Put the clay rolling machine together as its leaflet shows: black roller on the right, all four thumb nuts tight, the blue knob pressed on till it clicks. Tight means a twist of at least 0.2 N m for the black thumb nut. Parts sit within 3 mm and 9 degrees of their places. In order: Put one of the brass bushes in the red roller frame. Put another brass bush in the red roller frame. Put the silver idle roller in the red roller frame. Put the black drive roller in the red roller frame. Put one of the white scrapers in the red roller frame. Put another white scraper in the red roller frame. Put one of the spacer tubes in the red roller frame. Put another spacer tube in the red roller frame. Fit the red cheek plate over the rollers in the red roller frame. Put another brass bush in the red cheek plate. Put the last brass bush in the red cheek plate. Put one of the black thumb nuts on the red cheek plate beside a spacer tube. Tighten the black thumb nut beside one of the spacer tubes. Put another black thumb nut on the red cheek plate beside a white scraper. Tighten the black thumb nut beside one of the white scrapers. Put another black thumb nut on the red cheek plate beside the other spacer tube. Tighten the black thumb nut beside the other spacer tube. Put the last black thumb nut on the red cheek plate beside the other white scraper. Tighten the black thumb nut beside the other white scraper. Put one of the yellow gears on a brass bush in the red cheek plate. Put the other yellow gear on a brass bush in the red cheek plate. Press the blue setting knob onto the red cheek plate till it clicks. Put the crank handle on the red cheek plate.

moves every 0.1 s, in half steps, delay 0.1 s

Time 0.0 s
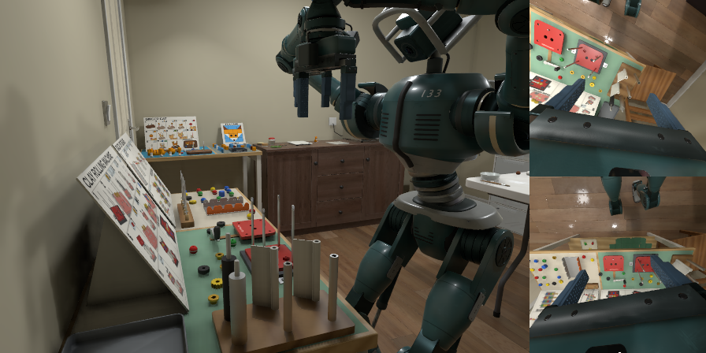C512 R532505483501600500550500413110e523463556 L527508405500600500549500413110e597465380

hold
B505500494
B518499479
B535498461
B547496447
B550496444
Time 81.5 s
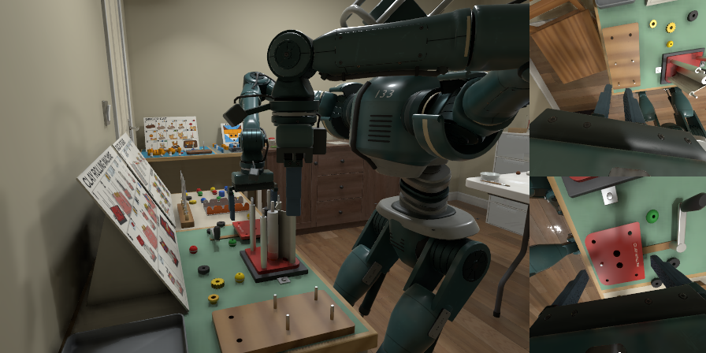C512 R493581477501600500405501469110e493488542 L513540365500600502500498600022e585486345

L518498429499476498500
L512498452497484499500
L505500478498492501500
hold
L500500500
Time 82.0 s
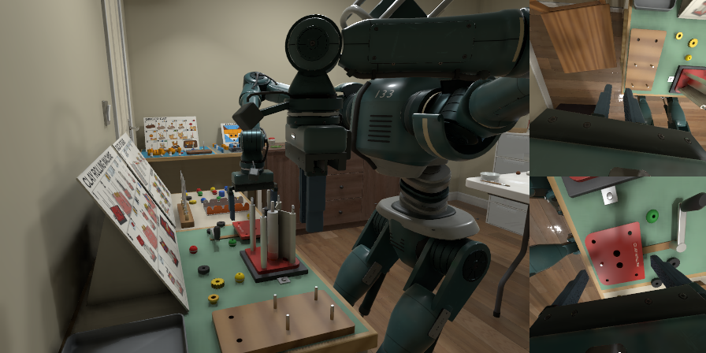C512 R493581477501600500405501469110e493488542 L515540353500600501487499599022e590488343

hold
R500502500
R501510497
R501518497
R502530499e493526500
R502538499e491540501
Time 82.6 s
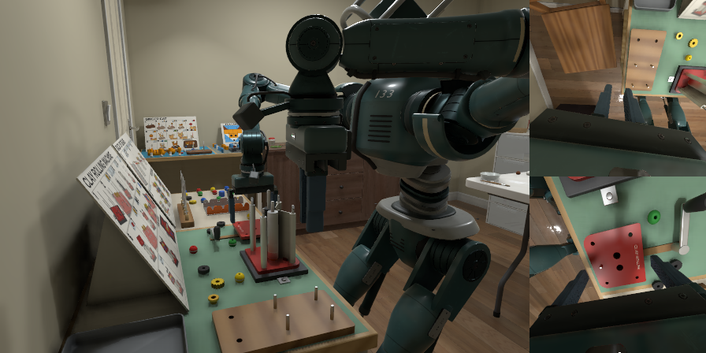C512 R493585477501600500405501469110e492490541 L515540353500600501487499599022e590488343

R500536500
R498524501
R500512500
hold
hold
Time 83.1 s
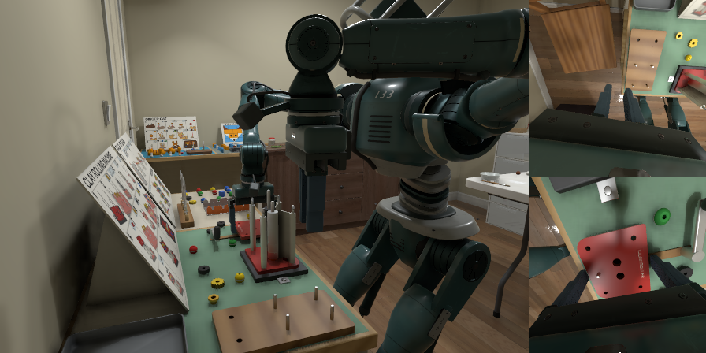C512 R493590477501600500405501469110e491495540 L515540353500600501487499599022e590488343

hold
R500500500500500500460
R500500500500500500460
R500500500500500500460
R500500500500500500490
R500500500500500500490
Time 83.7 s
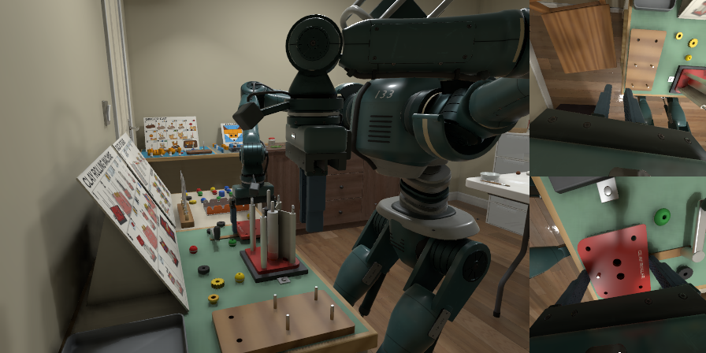C512 R493590477501600500405501469102e491495540 L515540354500600501487499599022e590488343

R500500500500500500490
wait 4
R500484500
R501466497
R501440487
R505420478
R508406464
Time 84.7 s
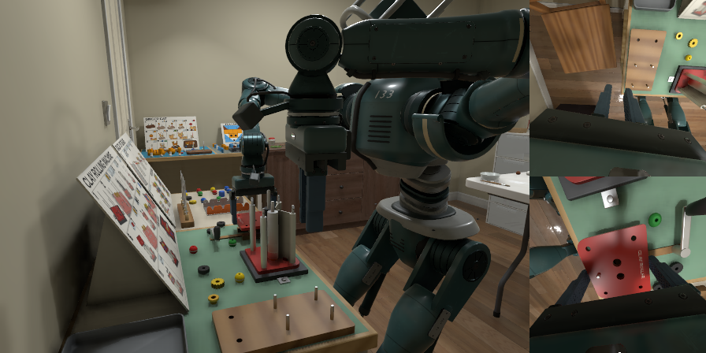C512 R493579475501600500405501469102e492490541 L515540354500600501487499599022e590488343

R513406454
R514408448e510452467
R512408445e511454462
R513414439e511460455
R516424432e510466446
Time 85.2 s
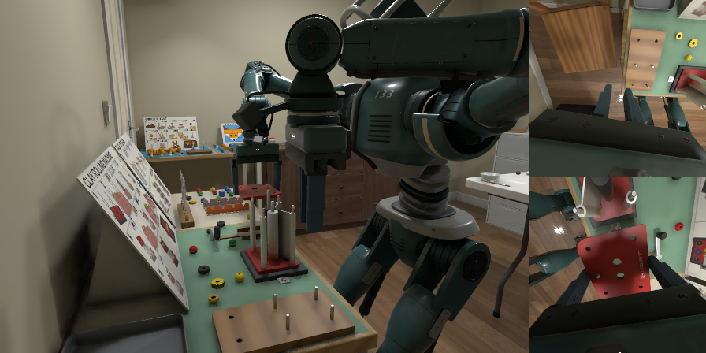C512 R496555461501600500405501469102e495478532 L515540354500600501487499599022e590488343

R518444426e509476434
R519464423e509486430
R517484439e507496441
R512492456e506498458
R506498480
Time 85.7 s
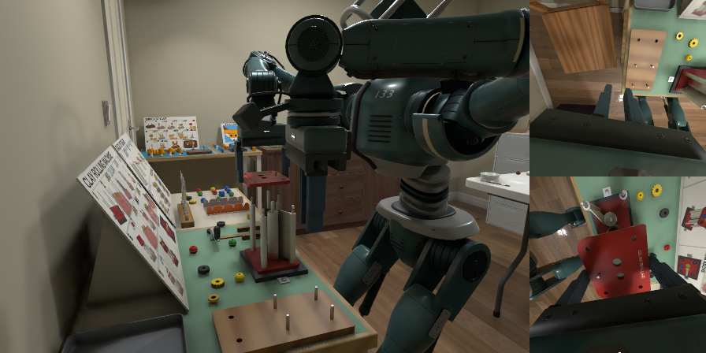C512 R500546444501600501405501469102e497475516 L515540353500600501487499599022e590488343

hold
hold
hold
R500500500
hold
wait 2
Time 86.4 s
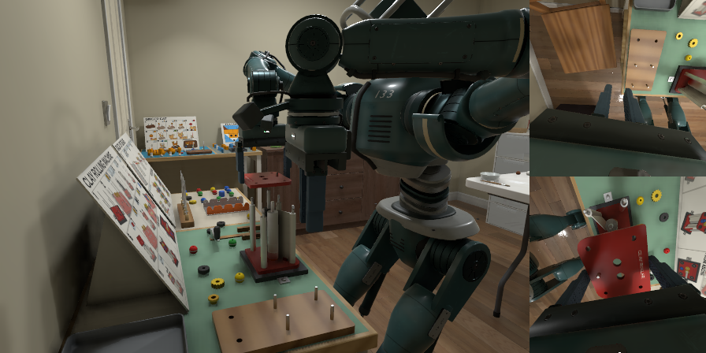C512 R501546443501600500405501469102e497475516 L515540353500600501487499599022e590488343

R507500478
R512502456
R516506444
R517508446497500499500
R511512466
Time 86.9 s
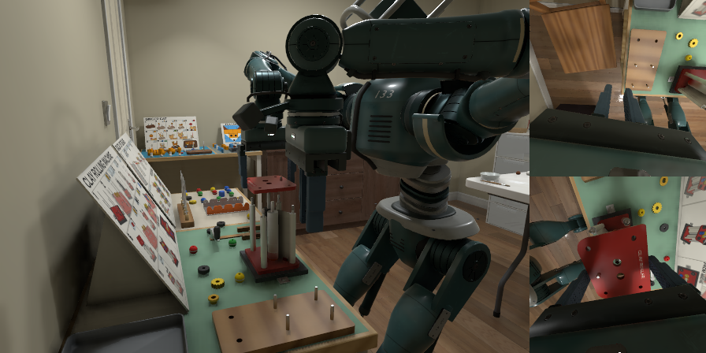C512 R504548433501600500405501469102e499477506 L515540353500600501487499599022e590488343

R504514488
R499512498
R500508500
R500504500
hold
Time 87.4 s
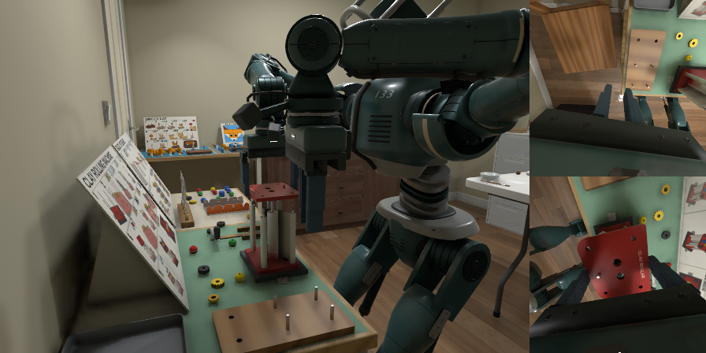C512 R504551431501600499405501469102e498478504 L515540353500600501487499599022e590488343

hold
hold
R501508502
R501516502
R500520500
R500520500
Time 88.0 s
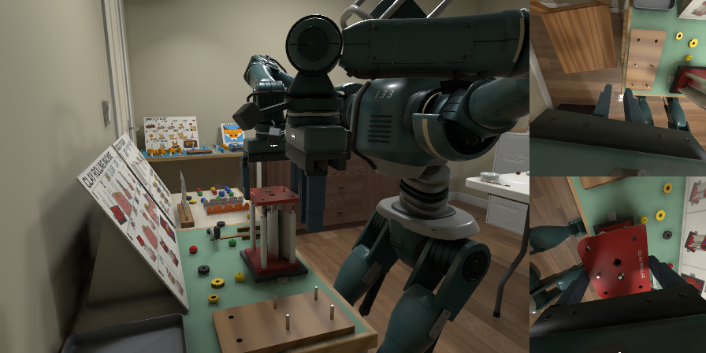C512 R504554431501600499405501469102e498480504 L515540354500600501487499599022e590488343

R500516500
R500510500
R500506500
hold
hold
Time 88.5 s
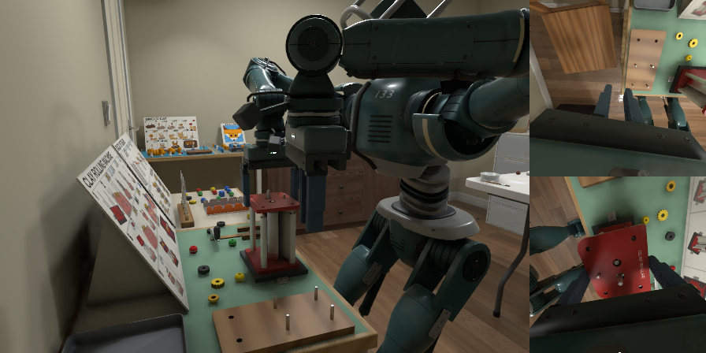C512 R504557431501600500405501469102e497481503 L515540353500600501487499599022e590488343

hold
R501506497
R501514497
R501516497
R501512497
hold
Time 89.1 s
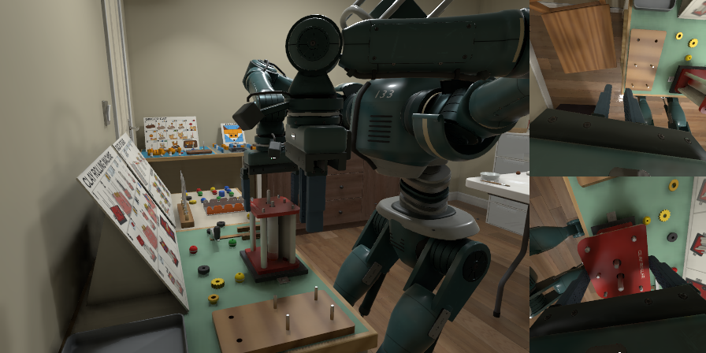C512 R504560431501600500405501469102e497483502 L515540354500600501487499599022e590488343

hold
hold
R501502497500500500510
hold
hold
hold
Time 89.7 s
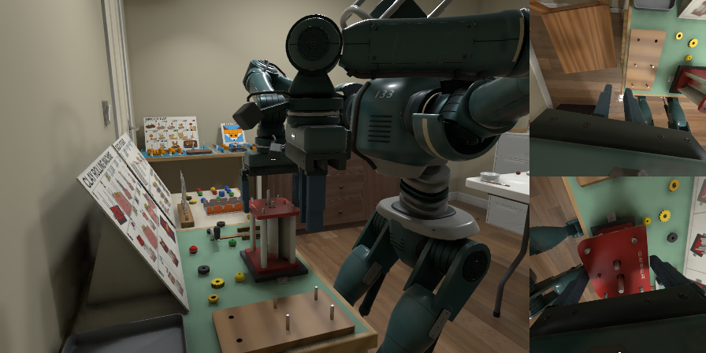C512 R504560431501600500405501469110e497483502 L515540353500600501487499599022e590488343

R499500503
hold
hold
hold
R500486500 L491510508500502500510
